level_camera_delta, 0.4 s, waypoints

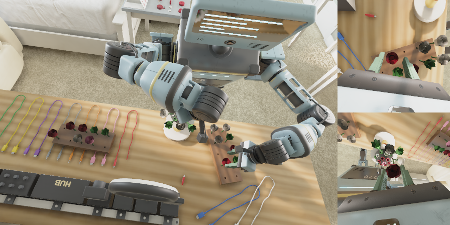R 92 542 319, -17 90 39, -91 2 -42, 36. L 321 747 218, -38 92 12, 34 2 94, 51. Base. Camera 880, 6 86 51, 100 -7 0

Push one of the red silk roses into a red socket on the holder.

R544532528505500501496 L499499500 B500500500
